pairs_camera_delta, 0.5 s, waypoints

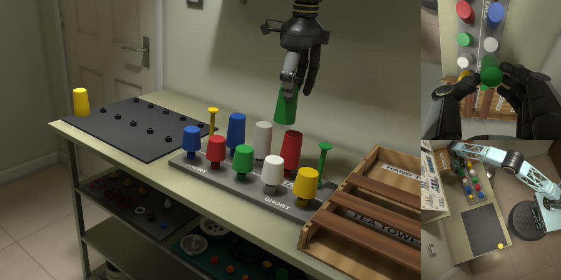R 211 -133 903, -4 88 48, 50 -40 77, 41, tips 0 -32 176, 30 27 177, 0 32 178, -30 26 177. Camera 540, 6 -90 -44

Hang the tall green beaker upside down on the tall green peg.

position x=+84 y=+46 z=-55 rotation rx=-0.3 ry=+4.2 rz=+1.9 grip=-15 thumb thumb_x=+0 thumb_y=+7 thumb_z=-1 index index_x=+0 index_y=-1 index_z=-1 middle middle_x=+0 middle_y=-8 middle_z=-2 ring ring_x=+0 ring_y=+0 ring_z=+0
